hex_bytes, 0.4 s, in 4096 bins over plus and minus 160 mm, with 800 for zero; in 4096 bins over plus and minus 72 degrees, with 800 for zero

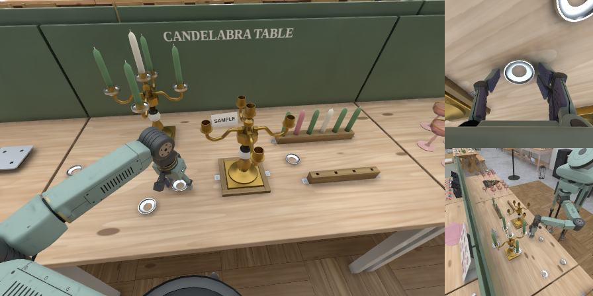R -155 601 429, 6 98 18, -95 0 30, 72. Base. Camera 1353, 0 70 71, 100 0 0

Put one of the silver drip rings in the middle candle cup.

800800800800800800921800800800
